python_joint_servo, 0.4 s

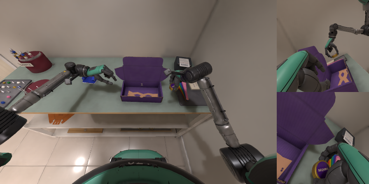R joints 19 26 -14 121 15 -91 29, 494 -206 890, 1 1 -100, 100 -9 1, 45, tips 15 13 125, 24 71 125, 6 76 125, -10 43 56, -22 42 50. L joints 51 46 -50 69 -36 77 93, 505 150 917, -11 -70 -70, -9 71 -70, 12, tips 15 -28 124, 15 -66 126, 6 -44 74, -10 -40 66, -22 -39 60. Torso joints 257. Base. Head 0 46. Camera 127 0 1303, 61 0 -79, 0 -100 0
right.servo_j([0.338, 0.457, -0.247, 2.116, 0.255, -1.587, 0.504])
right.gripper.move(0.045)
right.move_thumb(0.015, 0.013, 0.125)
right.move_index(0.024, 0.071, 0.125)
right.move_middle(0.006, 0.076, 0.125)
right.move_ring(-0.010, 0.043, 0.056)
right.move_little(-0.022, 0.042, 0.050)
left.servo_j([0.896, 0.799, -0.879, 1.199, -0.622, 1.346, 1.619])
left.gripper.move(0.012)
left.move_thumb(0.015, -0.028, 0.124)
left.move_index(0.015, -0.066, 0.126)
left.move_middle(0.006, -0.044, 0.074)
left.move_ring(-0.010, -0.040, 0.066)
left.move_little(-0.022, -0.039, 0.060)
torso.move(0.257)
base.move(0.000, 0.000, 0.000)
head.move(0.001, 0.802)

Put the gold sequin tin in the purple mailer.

right.servo_j([0.476, 0.278, -0.495, 1.999, 0.085, -1.620, 0.613])
right.gripper.move(0.030)
right.move_thumb(0.016, 0.027, 0.122)
right.move_index(0.023, 0.063, 0.123)
right.move_middle(0.007, 0.070, 0.123)
left.servo_j([0.895, 0.799, -0.879, 1.198, -0.622, 1.346, 1.618])
left.move_index(0.015, -0.067, 0.125)
left.move_little(-0.021, -0.039, 0.060)
head.move(0.001, 0.801)
